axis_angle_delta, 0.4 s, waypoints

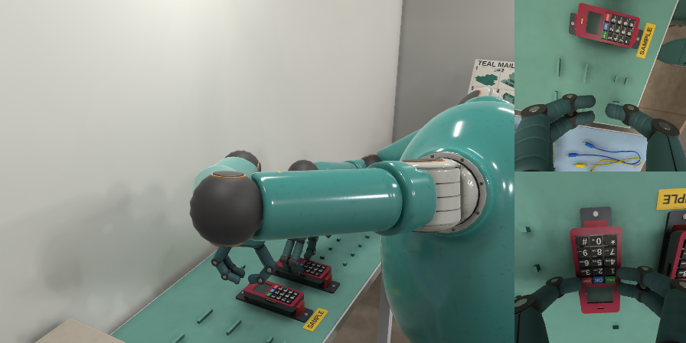R 347 1 834, 1 1 -100, 1 100 1, 43, tips 0 -32 127, 12 29 128, -12 29 128. L 346 249 940, -1 0 -100, -99 -14 1, 12, tips 0 15 130, 12 -14 130, -12 -14 130. Base. Camera -147 1015 1555, 48 -79 -39, -86 -51 -2

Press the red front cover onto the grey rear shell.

right position: -0.2 -0.2 0.6; rotation: -0.98 -0.06 -0.20 1.3; gripper: 4.5; thumb: 0.0 0.0 0.2; index: 0.0 0.2 0.3; middle: 0.0 0.2 0.3
left position: 0.1 -0.1 0.0; rotation: 0.45 -0.29 -0.84 0.6; gripper: 1.1; thumb: 0.0 0.2 0.0; index: 0.0 -0.1 0.0; middle: 0.0 0.1 0.0
base: 0.1 0.0 0.0
